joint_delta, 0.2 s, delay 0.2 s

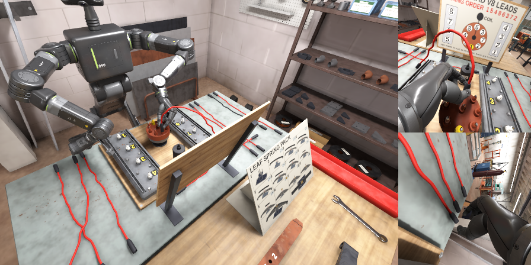R joints 95 32 -127 80 95 -108 119, 391 -329 49, -64 -2 -77, 3 -100 0, 17, tips 15 25 124, 15 70 126, 6 44 75, -10 40 67, -21 39 60. L joints 91 31 -106 101 20 -49 148, 591 10 164, 36 -68 -63, -90 -43 -5, 2, tips 16 -35 124, 16 -60 126, 7 -45 63, -10 -43 56, -22 -41 51. Torso joints 325. Base. Camera 1202 -325 764, -53 50 -68, 66 75 5

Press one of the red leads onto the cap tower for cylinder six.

R500500500499500500500501t500500500i500500499m500500500l500500500 L497500501499496502500502t500501500i500499500r499500500l501500500 B500500500
